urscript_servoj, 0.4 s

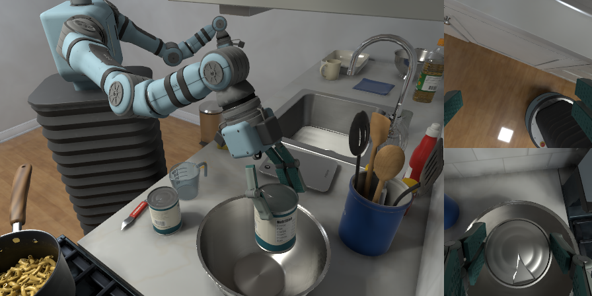R joints 59 58 50 23 -88 12, 426 -703 249, 32 -40 -86, -79 -62 0, 75. L joints 48 9 75 21 -110 161, 542 222 127, 23 -22 -95, -40 -91 11, 120. Torso joints 455. Camera 273 -1053 596, 13 82 -55, 98 -17 -2
servoj([1.0322, 1.0118, 0.8694, 0.4023, -1.5431, 0.2023]) # right
rq_move(96) # right
servoj([0.8423, 0.1579, 1.3090, 0.3687, -1.9160, 2.8058]) # left
rq_move(0) # left
set_torso([0.455])

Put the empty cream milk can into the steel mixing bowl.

servoj([0.9696, 1.0081, 0.8610, 0.4355, -1.5007, 0.2240]) # right
rq_move(104) # right
servoj([0.8429, 0.1569, 1.3081, 0.3673, -1.9157, 2.8056]) # left
